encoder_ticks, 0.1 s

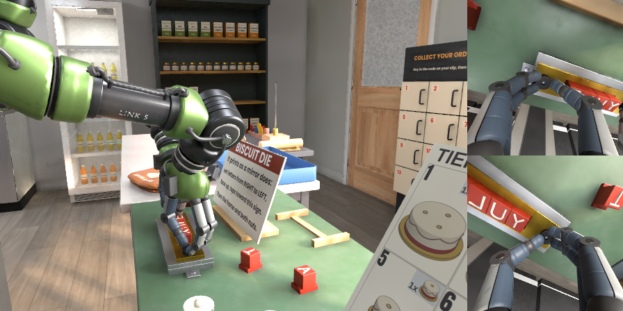R joints -27 -3 79 36 -94 63, 329 -23 46, 0 0 -100, 77 -64 -1, 7, tips 0 -10 142, 12 13 145, -12 15 146. L joints -2 -25 96 43 -59 98, 300 149 43, 0 -1 -100, 42 -91 1, 14, tips 0 15 144, 12 -14 145, -12 -17 146. Torso joints 804. Base. Camera 344 -605 328, 12 97 -21, 99 -12 -2
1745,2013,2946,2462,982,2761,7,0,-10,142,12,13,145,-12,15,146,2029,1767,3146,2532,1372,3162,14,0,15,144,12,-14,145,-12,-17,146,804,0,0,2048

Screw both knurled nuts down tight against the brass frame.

1745,2013,2942,2459,985,2760,0,0,16,126,12,-10,134,-12,-11,133,2032,1766,3145,2530,1369,3159,0,0,-15,127,12,10,134,-12,8,134,803,0,0,2048
